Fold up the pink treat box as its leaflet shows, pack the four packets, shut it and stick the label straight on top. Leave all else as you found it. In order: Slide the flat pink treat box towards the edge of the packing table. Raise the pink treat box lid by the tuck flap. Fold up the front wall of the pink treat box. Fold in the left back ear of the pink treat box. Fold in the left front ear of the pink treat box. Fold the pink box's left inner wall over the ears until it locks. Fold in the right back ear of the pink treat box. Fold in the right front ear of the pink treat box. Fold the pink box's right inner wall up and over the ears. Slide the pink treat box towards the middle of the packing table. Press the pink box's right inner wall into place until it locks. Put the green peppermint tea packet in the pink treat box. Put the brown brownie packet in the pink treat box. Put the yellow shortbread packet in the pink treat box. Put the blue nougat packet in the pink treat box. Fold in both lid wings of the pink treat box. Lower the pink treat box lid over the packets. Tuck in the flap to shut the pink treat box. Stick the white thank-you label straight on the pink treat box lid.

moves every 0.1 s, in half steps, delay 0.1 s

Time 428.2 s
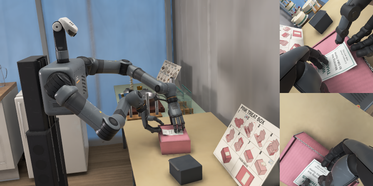C516 R519669650591542501458591499020t517528624i525565625m506565624r486565621e458635571 L541674660506599508479493598078t516501624i528406624m506407624r483406621e471598733

R506504500
L500526506
R504502500 Lm500498501
R505500493500498504500 Li500501501
R507498481502496507500
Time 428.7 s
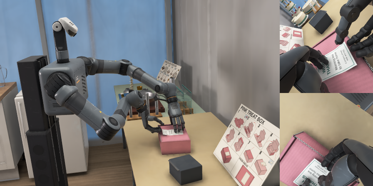C516 R519669650591542501458591499020t517528624i525565625m506565624r486565621e458635571 L541674660506600508479493598078t516501624i528406625m506406625r483406621e471598733

R520496458500490513500 Lm500498500
R533496440499486521500 Li500501500
R541498430499484525500
R543500431500486523500
R540506444498490516500 Li500502500
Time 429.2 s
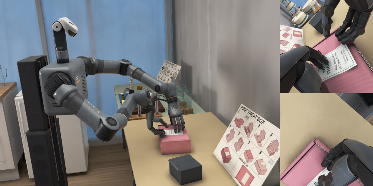C516 R526668634581558511442581493020t517528624i525565625m506565624r486565621e458630559 L541674660506600508479493598079t516501624i528406625m506406625r483406621e471598733

R536514462498494510500
R533518476
R528518483
R518512492 Li500502501
hold
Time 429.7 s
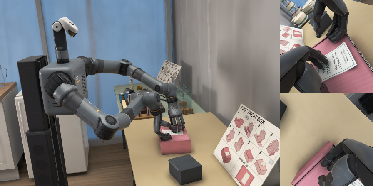C516 R533672628578562513439579490020t517528624i525565625m506565624r486565621e459628557 L541674660506600508479493598079t516501624i528406624m506406624r483406621e471598733

R504504501
hold
R504504500
hold
R504506500
R504510500 Li500503501
R504512500
R504512500m500502501
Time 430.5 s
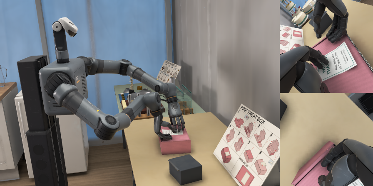C516 R533672628578562513439579490019t517528624i525565625m506563624r486565621e459628557 L541674660506600508479493598079t516501624i528406625m506406625r483406621e471598733

Li500503500
R507510498m500505502
Rm500506502
Rm500507502
R506510500m500507502 L500528506
R506512500m500508502 L504524518509500505500m500500501
L510520536507500509500
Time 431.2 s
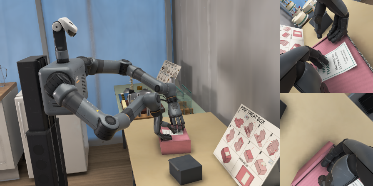C516 R533672628578562513439579491018t517528624i525565625m506562624r486565621e459628557 L541674659506599508479493598079t516501624i528406624m506405624r483406621e471598733

R506514500m500509503 L515516540507498509500m500502501
Rm500510503 L515516529508498507500i500503501m500506501
Rm500511503 L510516502m500508501
Rm500512504 L508516473509498505500m500509501
Rm500513504 L504516455i500499500m500507501
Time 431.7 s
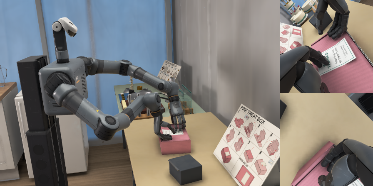C516 R533672628578562513439579491018t517528624i525565625m506561623r486565621e459629557 L543674663502600509480492598078t516501624i528410625m506402624r483406621e472599733

L499516444i501494499m500503500
R506514500m500514503 L481516453504500501500i501490499m500499500
L459514474i501488499
R504512500m500515503 L454512504i501489499m500497501
L466512528i501492499m500497501
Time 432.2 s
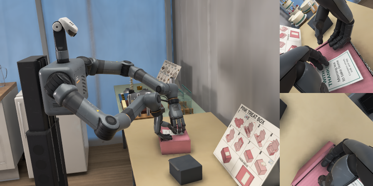C516 R533672628577562514439578491018t517528624i525565625m506563624r486565621e459628557 L538674652501599510480490597077t516501624i528406625m506409625r483406621e473599731

L482510549i500499500m500497501
Rm500514503 L493512566i500503500
R503512499m500515503 L490512562m500502500
L476512547i500503500m500504500
L464512523m500505500
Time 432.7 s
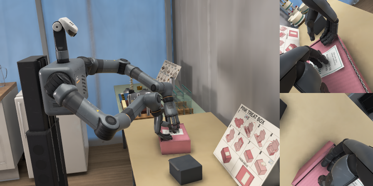C516 R533672628577562513439579491019t517528624i525565625m506564624r486565621e459628557 L533674665502600510480491597081t516501624i528406624m506402624r483406621e466597740

R502514501m500514503 L455512500m500506501
L464510476
R502512501 L483510453
L498510442
R503512499m500514503 L503512441m500496500
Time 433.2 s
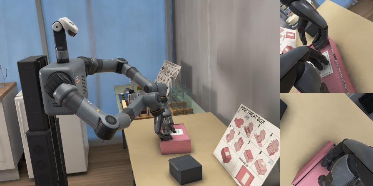C516 R533672628578562513439579490020t517529624i525565625m506565625r486565621e459628558 L526674661501599511479490597075t516501624i528407625m506411625r483406621e465597742

L501512458i500497500m500495500
Rm500513503 L501512481m500494500
L500512496i501495500m500494500
Rm500512503 Li501494500m500494501
Ri500501500 Li501493500
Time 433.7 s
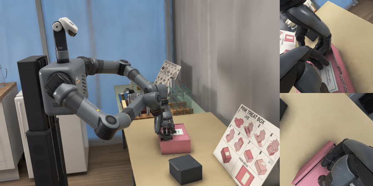C516 R533672628578562513439579490020t517529624i525565625m506566625r486565621e459628557 L526674652501599510480490597076t516501624i527410625m506408624r483406621e468599737

R501502498t500494500i501506500m500518502r499506500 L500498500i501493500
R501482496t500488500i501512500m500523500r499511500 L501478503i500497499m500495500
R503464482t500486500i501513500m500528498r499513500 L502452518i500502500m500496500
R503454463m500521497r499509500 L501432539i500503500m500501500
R505450442m500501499 L497432561m500503500
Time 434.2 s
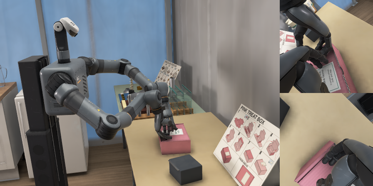C516 R534668626577562513438578490046t517518624i526576625m506587626r485576621e460627556 L526669654500599511480489597081t516501624i528404625m506403625r483406621e468597739

R507458424m500488500 L497440578e462456544
R510466416m500486501e477484449 L498448587e458454544
R513468415e476486450 L500450585
R511472425m500496500 L499456572
R506478443 L499466555
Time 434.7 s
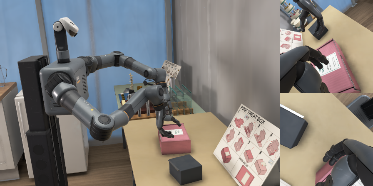C516 R537656604577562513439579491050t517513624i527579625m506581625r484580621e454621541 L525652676501599511480489597079t516501624i528406625m506405625r483406621e455584751

R503486465 L499482536
L501492515
hold
R501502498 L501502498
hold
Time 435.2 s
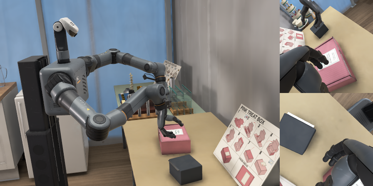C516 R537653598577562513439578490050t517513624i527579625m506580625r484580621e453619538 L525648682500599511480489597079t516501624i528406625m506406625r483406621e453582753

hold
hold
R497498503
R495498502
hold
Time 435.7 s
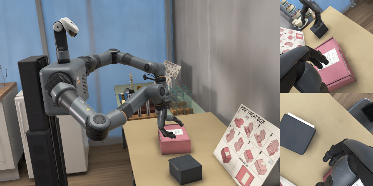C516 R537653598577562513439578490050t517513624i527579625m506580625r484580621e452619538 L525648682500599512480489597079t516501624i528406625m506406625r483406621e453582753

hold
hold
hold
hold
hold
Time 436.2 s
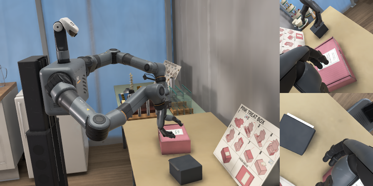C516 R537653598577562513439578491050t517513624i527579625m506580625r484580621e452620538 L525648682500599512480489597079t516501624i528406625m506406625r483406621e453582753

hold
hold
hold
hold
hold
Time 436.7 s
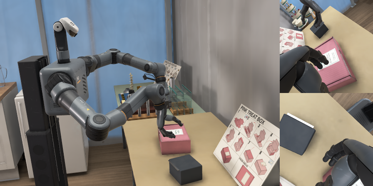C516 R537653598577562513439578491050t517513624i527579625m506580625r484580621e452620538 L525648682500599511480489597079t516501624i528406625m506406625r483406621e453582753

done
